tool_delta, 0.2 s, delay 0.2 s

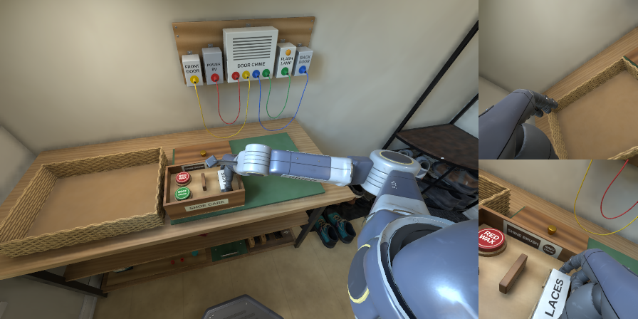R -51 511 399, -27 96 -5, -22 -1 98, 57, tips 15 -2 125, 15 94 126, 6 45 63, -10 43 56, -22 42 51. L -497 233 225, 0 100 0, 29 0 -96, 96, tips 15 12 123, 21 -106 124, 4 -106 125, -13 -107 122, -28 -104 102. Base. Head -17 46. Camera 608, 0 72 69, 100 0 0

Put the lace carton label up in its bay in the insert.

R506503481500500500503t500498500i500501500m500499511r500497510l501497509 L500500500 B500500500
